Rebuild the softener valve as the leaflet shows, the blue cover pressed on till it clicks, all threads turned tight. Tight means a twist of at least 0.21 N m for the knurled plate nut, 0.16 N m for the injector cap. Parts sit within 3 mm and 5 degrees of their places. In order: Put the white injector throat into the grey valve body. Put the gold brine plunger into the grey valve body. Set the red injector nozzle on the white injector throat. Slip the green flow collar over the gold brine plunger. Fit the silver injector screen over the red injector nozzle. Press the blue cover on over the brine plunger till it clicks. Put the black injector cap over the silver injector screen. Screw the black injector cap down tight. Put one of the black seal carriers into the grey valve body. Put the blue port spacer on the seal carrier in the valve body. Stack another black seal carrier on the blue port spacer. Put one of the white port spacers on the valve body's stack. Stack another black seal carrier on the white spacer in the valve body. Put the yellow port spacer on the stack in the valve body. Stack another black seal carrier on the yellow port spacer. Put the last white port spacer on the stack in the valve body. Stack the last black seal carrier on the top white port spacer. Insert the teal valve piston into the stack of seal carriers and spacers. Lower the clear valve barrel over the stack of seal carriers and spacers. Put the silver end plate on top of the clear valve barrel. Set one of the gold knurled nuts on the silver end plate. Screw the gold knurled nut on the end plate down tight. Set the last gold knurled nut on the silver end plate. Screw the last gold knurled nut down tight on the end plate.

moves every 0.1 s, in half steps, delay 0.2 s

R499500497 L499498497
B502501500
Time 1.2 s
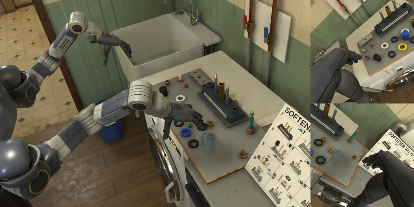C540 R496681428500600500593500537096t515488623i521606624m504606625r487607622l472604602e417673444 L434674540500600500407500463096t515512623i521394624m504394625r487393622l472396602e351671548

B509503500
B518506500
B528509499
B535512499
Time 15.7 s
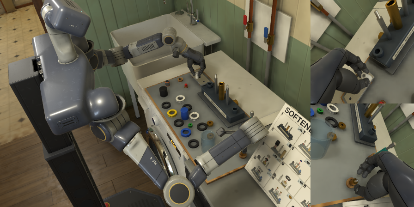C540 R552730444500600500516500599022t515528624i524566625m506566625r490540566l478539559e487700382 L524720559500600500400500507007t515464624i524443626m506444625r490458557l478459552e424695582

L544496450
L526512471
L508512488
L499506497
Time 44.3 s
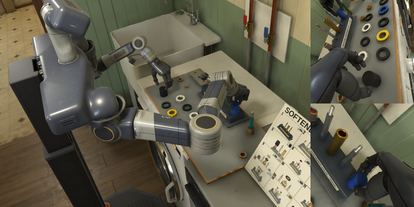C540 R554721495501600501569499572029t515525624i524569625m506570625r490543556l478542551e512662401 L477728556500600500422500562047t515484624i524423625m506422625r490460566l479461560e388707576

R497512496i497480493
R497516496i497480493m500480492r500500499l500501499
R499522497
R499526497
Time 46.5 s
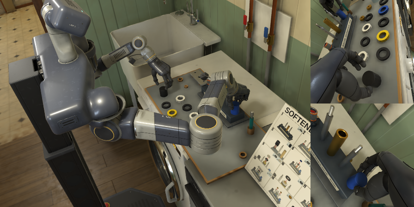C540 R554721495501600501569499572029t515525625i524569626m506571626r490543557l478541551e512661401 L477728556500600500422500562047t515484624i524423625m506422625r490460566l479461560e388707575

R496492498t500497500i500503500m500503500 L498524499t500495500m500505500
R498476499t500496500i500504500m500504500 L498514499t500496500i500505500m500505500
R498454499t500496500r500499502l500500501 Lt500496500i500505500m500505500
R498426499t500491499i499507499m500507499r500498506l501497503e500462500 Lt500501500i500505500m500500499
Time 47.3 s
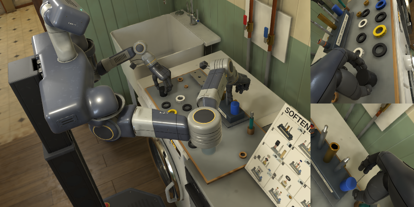C540 R554705495501600501569498572048t514515624i524579625m506580626r490541560l478540554e512653400 L477735556500600500422500562037t515481624i524430625m506428625r490460566l479461560e386710572

R418516545499488502500r500500502 L501496498t501489498i499507499m499508498r500500497l501499497
R417532547499488502500r500500502 L512484495500498500500r500500497
R417534547500488500500r500500502l500500502e509510539 L524470492500494500500l500500498
R414534548500488500500r500500502e508504545 L538464492500482500500m500507498r500500497l500500498
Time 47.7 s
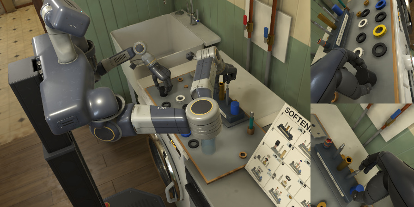C540 R540699504501600501564499577051t515514625i524580625m506580625r490541563l478540557e512649404 L477735556500600500422500562034t515478624i524429625m506428625r490460563l479461557e387710572

R414534548500488500500e508510549 L550464490500470500500
R414534548500486500500r500499502l501500501e507516551 L561464486500466500500r500500497l500499498
R418538545500486500500e506520555 L568462486500466500500
R427552541500488500500e503524555 L573462486500464500500
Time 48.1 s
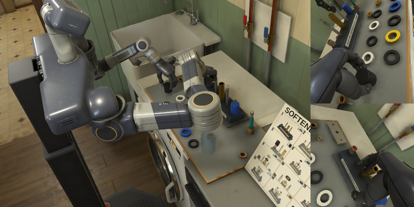C540 R522707515501600500557499583051t515514625i524580625m506580625r490541565l478540558e514651414 L485728555500600500414500552034t515478624i524430626m506429625r490460560l479460554e394707577

R441568532500492500500 L574462484501464498500t500488498r499499498l500499498
R463584519 L574462484501464498500
R483588507502498501500e498556517 L574460484501464498500
R494578499e497544505 L572462483500464500500i500505499r500498499
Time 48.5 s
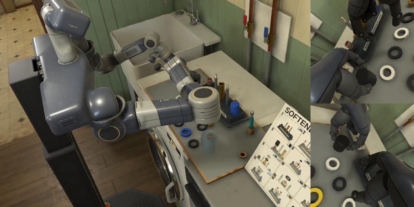C540 R506719524501600500549500587051t515514625i524580625m506580625r490540566l479539559e515656425 L501721552500600500404500528034t515478624i524430626m506429625r490460558l479459552e410702581

R499556497 L572462483500464500500
R499530497500500500500 L572462483501464498500
L569464484501464498500
L561474486501464498500
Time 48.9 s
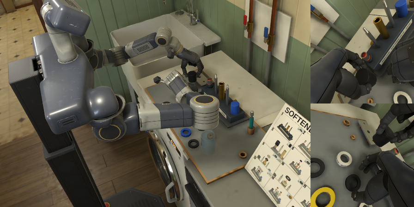C540 R504735525500600500548500588051t515514625i524580625m506580625r490540566l479539559e514666428 L517712549499600500400499501034t515478625i524430626m506429625r490458556l478459551e427693581

L551486488501466498500
L537506490501480498500
L523524494e516500490
L510520498
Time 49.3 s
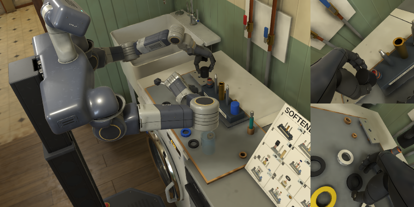C540 R505736525500600500548500588051t515514625i524580625m506580625r490540566l479539559e514667428 L531707546500600500403500475034t515478625i524430626m506429625r490457556l478459551e443686576

L502506501500500500500
L498498499
hold
hold
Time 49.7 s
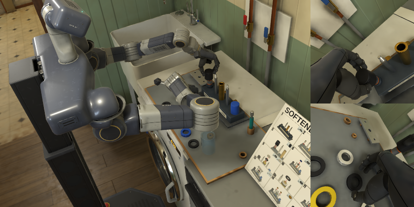C540 R505736525500600500548500588051t515514625i524580625m506580625r490540566l479539559e514667428 L535711546500600500404500472034t515478625i524430626m506429625r490457556l478459551e445687575

hold
L500500496
L503500495
L502500496
L501502498
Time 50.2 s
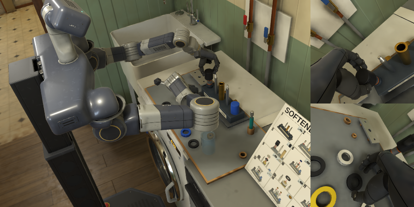C540 R505736525500600500548500588051t515514625i524580625m506580625r490540566l479539559e514667428 L535711546500600500404500472034t515478625i524430626m506429625r490457556l478459551e445686575

L498508499
L498512499
L498520499
L496526498
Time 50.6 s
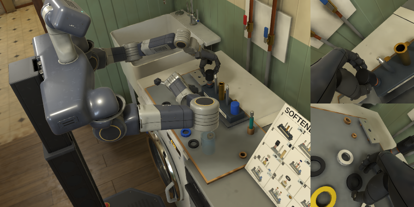C540 R505736525500600500548500588051t515514625i524580625m506580625r490540566l479539559e514667428 L536712545500600500404500472034t515478625i524430626m506429625r490457556l478459551e445687574

L496526498
L499520497
L498516499
L498512499
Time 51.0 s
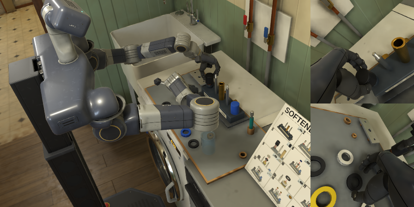C540 R505736525500600500548500588051t515514625i524580625m506580625r490540566l479539559e514667428 L536717545500600500404500472034t515478625i524430626m506429625r490457556l478459551e444690574

L498506499
hold
hold
L498500499500542500500e484496514
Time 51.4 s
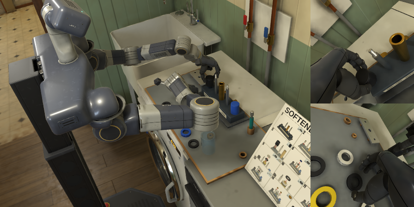C540 R505736525500600500548500588051t515514625i524580625m506580625r490540566l479539559e514667428 L536720546500600500404500472034t515479625i524430625m506429625r490457556l478459551e443692573

L496500500500582500500
L496500503500596500500
L496500503500596500500t501490498i499504499m500505498
L499500502498596499500t500496500i499502500m500502500
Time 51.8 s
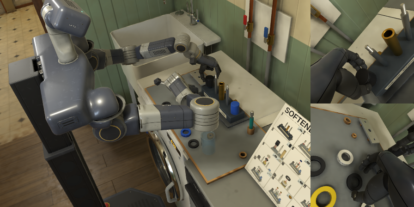C540 R505736525500600500548500588051t515514625i524580625m506580625r490540566l479539559e514667428 L535720546500600500400500501034t515478625i524430625m506429625r490457556l478459551e440691576

L499500502498592499500t499501500i500499500m500499500
L498498499500532500500t498502500i500498500m500498500
L498500499500454500500t498503500i500497500m500497500e483526498
L496500498500410500500t498503500i500497500m500496500e475562478
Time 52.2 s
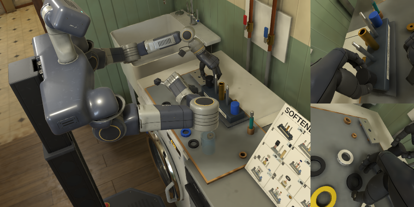C540 R504736525500600500548500588051t515514625i524580625m506580625r490540566l479539559e514667428 L535720546500600500425500566036t517479625i524429626m506429625r490457556l478459551e444688575

L496498498501396498500e491566461
L497498496500392500500m500499500
L500498496500390500500i500499500r500502503l501502502
L502498496502390501500t500499500r500502506l500502505
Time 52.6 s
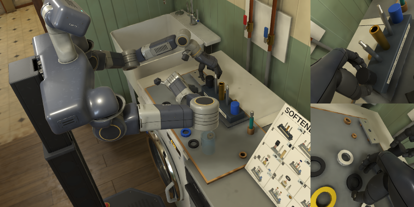C540 R504736525500600500548500588051t515514625i524580625m506580625r490540566l479539559e514667428 L535720546500600500402500519043t515483625i524426626m506425625r490457556l478459551e440698571

L500498496502388501500l500501504
L499498497502388501500t500493500i500506500m500505500r500501507l500501507e570476444
L499498497502388501500t500493499r500500505
L499496497502438501500t500493499i500506500m500505500
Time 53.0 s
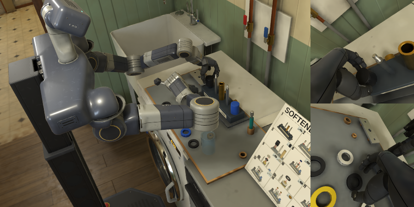C540 R505736525500600500548500588051t515514625i524580625m506580625r490540566l479539559e514667428 L535720546500600499419499441043t515482625i524425626m506425625r490459561l478461555e448699562

L497498496502526501500t500499500i500504500m500501500
L496500500502588501500t501495499i499503499m500504499l500499500e447518554
L493500501502608501500t501490498i499505499m500505498r500500498l501499498
L494500499500612500500t500486497i499506498m500506498r500500497
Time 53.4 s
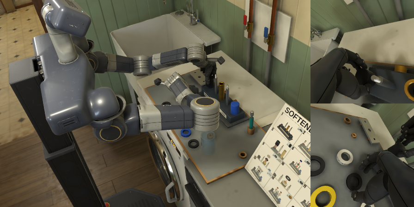C540 R505736525500600500548500588051t515514625i524580625m506580625r490540566l479539559e514667428 L536720546500600499446500416035t515479625i524430626m506427626r490460566l478461560e455697557

L496500500500612500500t498488497m500506498l501500497
L497498501500610500500i499507498r500500497e470488536
L499498502500606500500r500500497l501500498
L499498502500604500500t499493499i499504499m500504499r500500499l500500499
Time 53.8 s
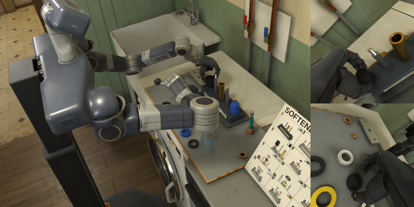C540 R505736525500600500548500588051t515514625i524580625m506580625r490540566l479539559e514667428 L535720546500600500402500482033t517477624i524430625m506428625r490459563l479461558e442700567

L499498502500604500500t500498500i500501500m500501500r500500501l500500501
L499498502498580499500t500501500i500498500m500498500r500500502
L499498502498502499500t500502500i500497500m500497500
L498498499500430500500t499503500i500496500m500496500e478536491
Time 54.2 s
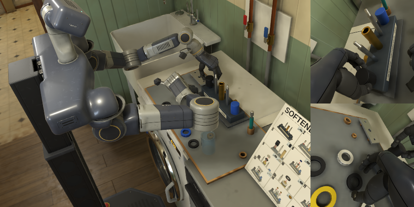C540 R504736525500600500548500588051t515514625i524580625m506580625r490540566l479539559e514667428 L535720546500600501418499557034t517478624i524430625m506428625r490460562l479461556e443694571

L497498496500400500500m500498500
L497498496500394500500
L499498497500392500500t499501500i500499500r500500501l500500501
L502498496500390500500r500500502l500500502
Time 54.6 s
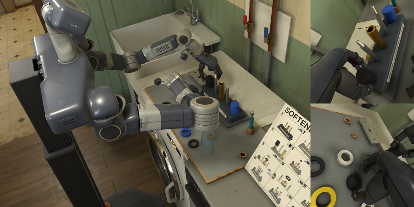C540 R504736525500600500548500588051t515514625i524580625m506580625r490540566l479539559e514667428 L535720546500600500404500529041t517481625i524425625m506425625r490460563l479461557e441699569

L500500496500388500500t499500500
L499500497502388501500t499495500i499505500m500504500r500500502
L499498497502388501500m500505500l500500501e571472440
L499496497502402501500t499495500i500505500m500505500
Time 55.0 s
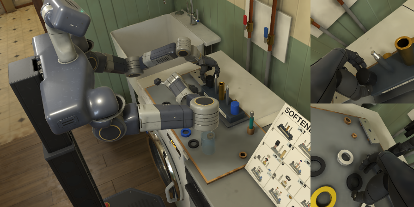C540 R505736525500600500548500588051t515514625i524580625m506580625r490540566l479539559e514667428 L535720546500600499413500450042t516482625i524425625m506425625r490460565l479461559e446701562

L499498497502480501500t500501500m500501500
L496500498501564503500t501495499m500502499
L493500501499604502500t501491498i499503499m500505498r500500497l500500498e439522561
L493498501500610500500t500487497i499505499m500506498l501500497
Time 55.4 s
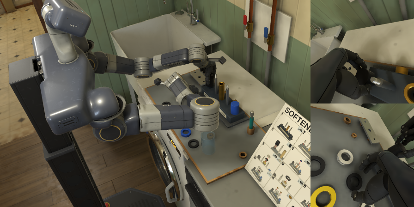C540 R505736525500600500548500588051t515514625i524580625m506580625r490540566l479539559e514667428 L536720546501600500452500412036t515479625i524429626m506427626r490460566l478461560e456698553

L496498500500612500500
L498498499500612500500t498489498i499507499r500500497l501499497
L499498502498610499500m500507498e479482532
L499498502498606499500t499491499i499505499m500505499l500500498
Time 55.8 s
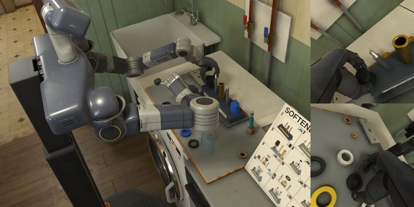C540 R504736525500600500548500588051t515514625i524580625m506580625r490540566l479539559e514667428 L535720546500600500407500462034t517477624i524429625m506428625r490460563l479461557e444702565

L499498502500606500500t500496500i500501500m500502500r500500501l500501501
L499498502500602500500t501500500i500499500m500499500r500500502
L500498500498536499500t500502500i500498500m500498500
L500498500498452499500t499503500i500497500m500496500
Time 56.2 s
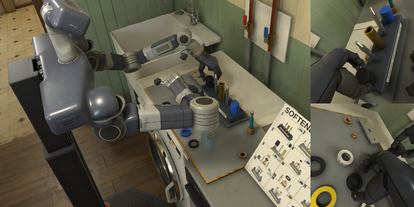C540 R504736525500600500548500588051t515514625i524580625m506580625r490540566l479539559e514667428 L535720546500600501413499550034t517478625i524429626m506428625r491460561l479460555e443697570

L496498498500406500500t498502499m500497500e474546484
L497498496500396500500
L498498495500392500500
L500500496500390500500t499500500i500499500r500500501l500500501
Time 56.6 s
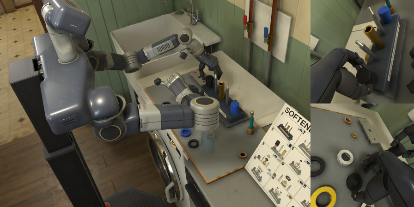C540 R505736525500600500548500588051t515514625i524580625m506580625r490540566l479539559e514667428 L535720546500600501407500536041t517481625i524426626m506425625r491460563l479461557e442699568

L500500496500390500500r500500502l500500502
L499498497500390500500t498500501i500502500m500501500r499500503l500500503
L499498497502388501500t499495500i500506500m500505500e568472447
L499498497501388503500i500506500
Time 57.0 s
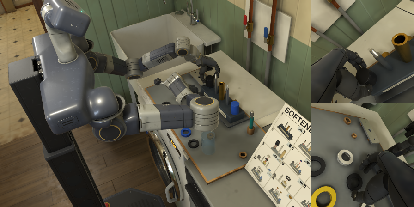C540 R505736525500600500548500588051t515514625i524580625m506580625r490540566l479539559e514667428 L535720546500600499410500457042t516481624i524425626m506424625r491460564l479461557e445703561

L499498497502446501500t500495500i500506500m500505500
L497498496502534501500t501498500i500502500m500501500
L496500500501592503500t501495499i499504499m500504499r500500499l500500499
L493500501499610502500t501490498i499505498m500505498r500500497l501500497e439520556
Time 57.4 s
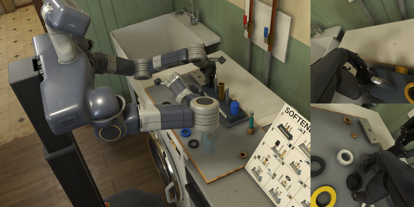C540 R505736525500600500548500588051t515514625i524580625m506580625r490540566l479539559e514667428 L536720546501600500456500410036t515479624i524429626m506427626r490460566l479461560e456699551

L496500500500612500500t499488498i499506498m500506498
L497500501500612500500t498490498i499507498r500500497
L497500501500610500500r500500497l501499497
L497500501498608499500t498490498
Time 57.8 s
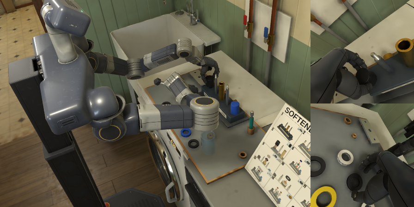C540 R504736525500600500548500588051t515514625i524580625m506580625r490540566l479539559e514667428 L535720546499600500407500464034t517478624i524430625m506428625r490460564l479461557e445703562

L499498502498606499500r500500497
L499498502498606499500r500499497l500500498
L499498502498586499500
L500498500498546499500t498490498r500499497l500500498e524468501
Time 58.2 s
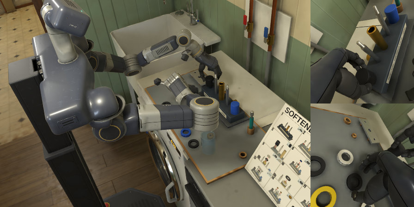C540 R505736525500600500548500588051t515514625i524580625m506580625r490540566l479539559e514667428 L535720546499600501410499543034t516478624i524430625m506428625r490460561l479460555e443699567

hold
hold
Lt497490498r500499499l500499499
L500498500500480500500t498494499i500503500m500503499
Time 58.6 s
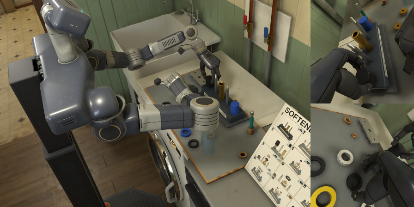C540 R505736525500600500548500588051t515514625i524580625m506580625r490540566l479539559e514667428 L535720546500600500433500575034t516478624i524430625m506429625r490459557l479460552e447693568

L500498500500438500500t500499500i500501500m500501500r500500501l500500501
L499498502500406500500t501501500i500498500m500499500r500501501l500501501
L499500502500396500500t501503500i500497500m500497500
L498500499500394500500t500503500i499497500m500497500
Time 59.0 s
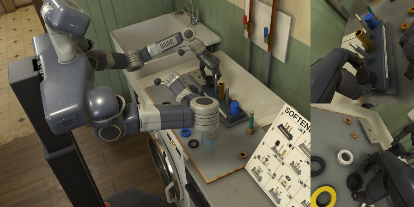C540 R505736525500600500548500588051t515514625i524580625m506580625r490540566l479539559e514667428 L535720546500600500420500560035t516479624i524430626m506428625r490458557l478459552e444697568

L500498496500392500500
L500498496500388500500e536500469
L499498497500388500500i500499500r500500502l501500502
L499498497502388501500t499494500i500506500m500506500r500500508l501501507
